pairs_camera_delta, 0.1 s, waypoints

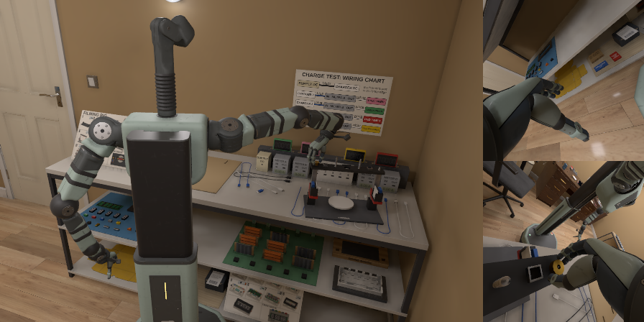R 339 1 1545, -3 91 41, -86 18 -47, 30, tips 13 18 104, 20 60 106, 5 60 105, -8 33 55. L -585 490 1553, -2 91 41, 4 41 -91, 81, tips 13 10 103, 18 -89 104, 3 -90 105, -11 -90 102. Base. Camera 1620, 3 -92 -40

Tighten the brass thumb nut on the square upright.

R: position x=+0 y=+0 z=+0 rotation rx=+0.1 ry=+2.2 rz=+0.7 grip=-11 thumb thumb_x=+0 thumb_y=+5 thumb_z=+0 index index_x=+0 index_y=-7 index_z=-1 middle middle_x=+1 middle_y=-3 middle_z=+0 ring ring_x=+0 ring_y=+0 ring_z=+0 | L: position x=-1 y=+0 z=+0 rotation rx=+0.0 ry=+0.1 rz=-0.1 thumb thumb_x=+0 thumb_y=+0 thumb_z=+0 | base forward=+0 left=+0 turn_left=-0.1
